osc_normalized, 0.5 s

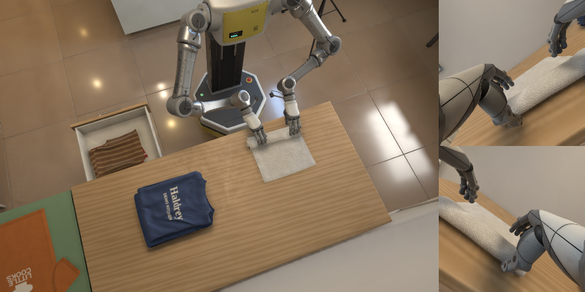R 573 -56 846, 48 9 -87, 87 9 49, 74, tips 11 6 134, 25 96 136, 7 96 136, -11 96 132. L 577 115 846, 48 -8 -87, -87 9 -49, 74, tips 11 -6 134, 25 -96 135, 7 -96 136, -12 -97 131. Base. Camera 1081 -469 2459, -31 11 -94, 33 94 0

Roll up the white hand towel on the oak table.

[0.023, 0.003, -0.041, 0.003, -0.062, 0.000, -0.10, 0.007, 0.039, 0.001, 0.000, -0.059, 0.000, 0.000, -0.061, 0.000, 0.000, -0.062, 0.000, 0.019, 0.001, -0.043, -0.003, -0.058, -0.001, -0.06, 0.012, -0.052, 0.000, 0.000, 0.062, 0.000, 0.000, 0.060, 0.000, 0.000, 0.063, 0.000, 0.000, 0.000, 0.000]
